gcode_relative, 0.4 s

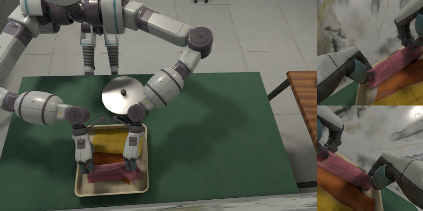R 878 87 887, 48 4 -88, 87 7 48, 0, tips 22 51 152, 28 69 154, 6 64 152. L 872 272 885, 47 -3 -88, -88 5 -48, 0, tips 23 -53 151, 28 -71 155, 6 -65 153. Base. Camera 1017 345 1850, -42 7 -90, 4 100 5

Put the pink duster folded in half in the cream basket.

T1 G91 G1 X-13.2 Y-0.2 Z-16.1 A0.0 B-0.4 C0.0 S0.0
T2 G91 G1 X-13.8 Y-0.1 Z-15.8 A0.0 B-1.0 C0.1 S0.0
